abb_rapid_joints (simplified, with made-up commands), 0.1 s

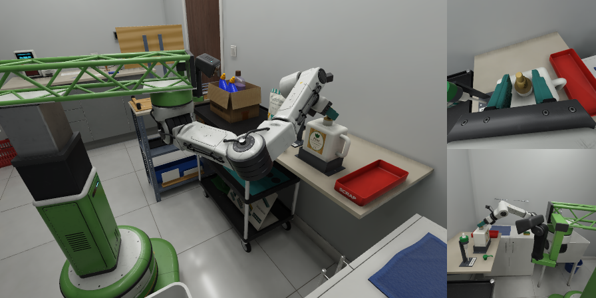R joints 69 94 -66 106 -108 64 34, 903 -85 221, 81 12 -57, 14 -99 0, 40. Torso joints 307. Base. Camera 327 -780 553, 19 84 -51, 97 -24 -3
MoveAbsJ [68.6,94.3,-65.9,106.1,-107.6,64.5,33.6], v10, fine, tool0;
g_MoveTo 39.9;
Set_torso [306.8];
Set_base [0.0,0.0,0.0];

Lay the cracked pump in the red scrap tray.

MoveAbsJ [68.6,94.3,-65.9,106.2,-107.6,64.6,33.6], v10, fine, tool0;
g_MoveTo 0.0;
